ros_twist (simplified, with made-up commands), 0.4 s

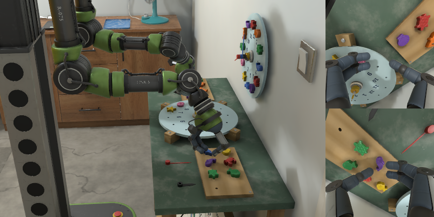R 486 -287 52, 5 -5 -100, -71 70 -7, 24, tips 0 -21 130, 12 20 131, -12 20 131. L 466 150 73, 5 4 -100, 78 62 7, 38, tips 0 28 130, 12 -27 131, -12 -27 130. Base. Camera 277 -1315 728, 6 89 -44, 100 -7 -1

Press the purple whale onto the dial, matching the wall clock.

right_twist: {linear: {x: 0.000, y: 0.000, z: -0.006}, angular: {x: 0.00, y: 0.01, z: 0.06}}
right_gripper: {position: 0.024}
right_thumb: {thumb_x: 0.000, thumb_y: 0.000, thumb_z: 0.000}
right_index: {index_x: 0.000, index_y: 0.000, index_z: 0.000}
right_middle: {middle_x: 0.000, middle_y: 0.000, middle_z: 0.000}
left_twist: {linear: {x: 0.105, y: 0.206, z: 0.000}, angular: {x: 0.00, y: 0.00, z: -0.21}}
left_gripper: {position: 0.038}
left_thumb: {thumb_x: 0.000, thumb_y: 0.000, thumb_z: 0.000}
left_index: {index_x: 0.000, index_y: 0.000, index_z: 0.000}
left_middle: {middle_x: 0.000, middle_y: 0.000, middle_z: 0.000}
cmd_vel: {linear: {x: 0.000, y: 0.000}, angular: {z: 0.000}}
